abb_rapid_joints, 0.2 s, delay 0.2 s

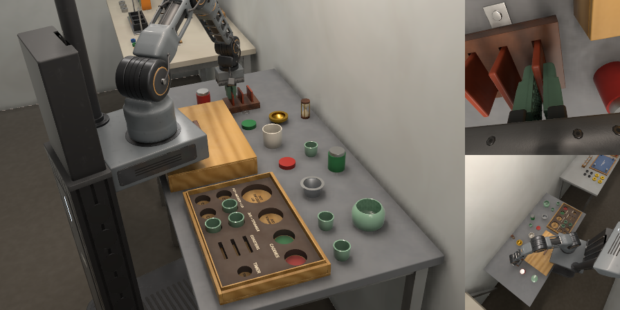R joints -35 55 89 0 36 140, 474 285 858, 0 0 -100, -96 26 0, 7. Torso joints 581. Base. Camera -351 -1250 1725, 39 74 -55, 86 -51 -7
MoveAbsJ [-34.5,54.7,89.3,0.2,36.3,139.5], vmax, fine, tool0;
g_MoveTo 6.6;
Set_torso [580.7];
Set_base [0.0,0.0,0.0];

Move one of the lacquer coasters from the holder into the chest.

MoveAbsJ [-34.4,51.9,90.6,0.2,37.7,139.5], vmax, fine, tool0;
g_MoveTo 5.5;
Set_base [0.1,0.0,0.0];
